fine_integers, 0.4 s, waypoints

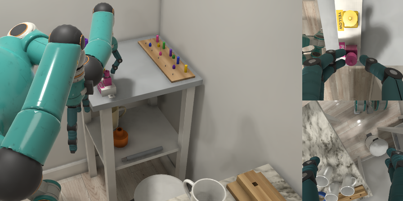R 331 -184 241, 0 0 -100, 0 100 0, 126, tips 0 -75 146, 12 74 147, -12 74 147. L 346 306 89, 0 0 -100, 93 36 0, 26, tips 0 22 145, 12 -21 147, -12 -21 146. Base. Camera 504 -875 847, 1 80 -60, 100 0 2
33125,-18418,24099,-12,31408,5,12610,0,-7490,14558,1151,7364,14674,-1152,7364,14674,34628,30637,8913,-17811,-25871,24,2612,0,2202,14549,1151,-2115,14665,-1152,-2124,14647,0,0,0

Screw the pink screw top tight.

33096,-18336,24088,-15,31410,4,12610,0,-7487,14559,1152,7360,14675,-1151,7360,14675,34406,30574,8916,-5497,-30943,20,2628,0,2134,14548,1151,-2050,14659,-1152,-2082,14642,19,-5,-8
